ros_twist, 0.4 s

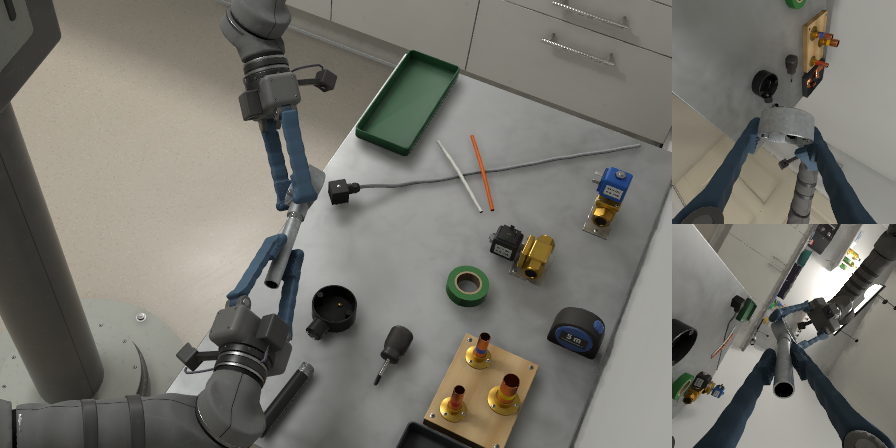R 556 -89 158, -9 100 0, -65 -6 76, 18. L 536 8 157, 49 -67 -56, 46 -35 82, 60. Camera 814 -728 1118, -17 58 -79, 94 33 4

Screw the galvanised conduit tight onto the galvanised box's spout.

right_twist: {linear: {x: -0.002, y: 0.001, z: -0.001}, angular: {x: -0.21, y: 2.07, z: 0.00}}
right_gripper: {position: 0.000}
left_twist: {linear: {x: 0.000, y: 0.000, z: 0.000}, angular: {x: 0.00, y: 0.00, z: 0.00}}
left_gripper: {position: 0.050}
